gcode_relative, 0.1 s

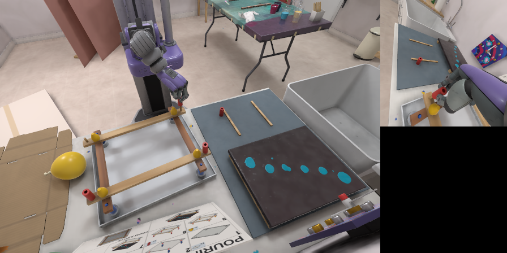R 606 50 166, 0 0 -100, 71 70 0, 11, tips 15 35 121, 23 61 123, 6 60 122, -8 29 64, -17 31 57. Base. Camera 1147 -75 639, -62 19 -76, 32 95 -3

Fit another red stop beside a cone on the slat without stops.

G91 G1 X-1.2 Y-0.4 Z-2.8 A0.5 B-0.4 C0.0 S0.0
